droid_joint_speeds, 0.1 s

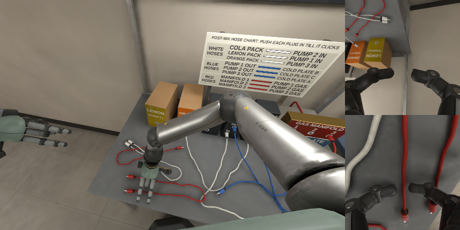R joints 77 5 -117 93 -50 -7 8, 375 82 3, -12 22 -97, -96 21 16, 17, tips 0 -18 128, 23 102 129, 0 17 130, -23 102 130. L joints 91 99 -83 124 -55 10 -5, 492 387 331, 54 -39 -74, 58 82 -1, 26, tips 0 23 129, 23 -102 129, 0 -21 130, -23 -103 129. Torso joints 813. Base. Camera 132 -7 738, 66 -9 -74, -13 -99 0

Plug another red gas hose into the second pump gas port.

[-0.02, -0.11, 0.02, -0.09, 0.09, -0.05, -0.01, 0.86, 0.000, 0.000, 0.000, 0.000, 0.000, 0.000, 0.000, 0.000, 0.000, 0.000, 0.000, 0.000, 0.02, -0.01, 0.02, 0.00, -0.03, 0.01, 0.02, 0.79, 0.000, 0.000, 0.000, 0.000, 0.000, 0.000, 0.000, 0.000, 0.000, 0.000, 0.000, 0.000, -0.010, 0.000, 0.000, 0.00]
